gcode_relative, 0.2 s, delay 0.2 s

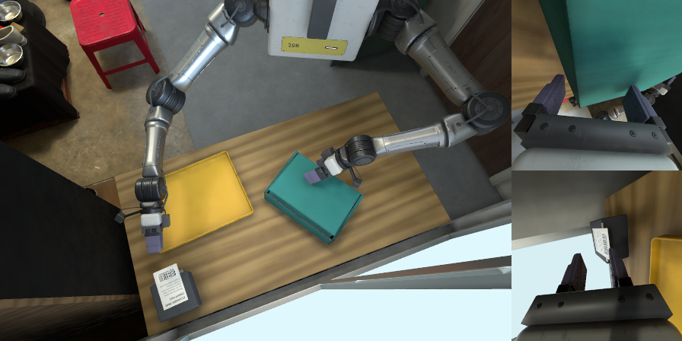R 760 -429 127, 92 16 -35, -32 -18 -93, 39. L 460 47 96, 16 -65 -75, 72 -44 54, 94. Base. Camera 849 -101 1111, -34 -5 -94, -10 99 -2

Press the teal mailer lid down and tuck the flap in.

T1 G91 G1 X7.3 Y2.7 Z-17.0
T2 G91 G1 X3.6 Y-2.1 Z-3.2 A2.0 B3.0 C0.1 S93.5
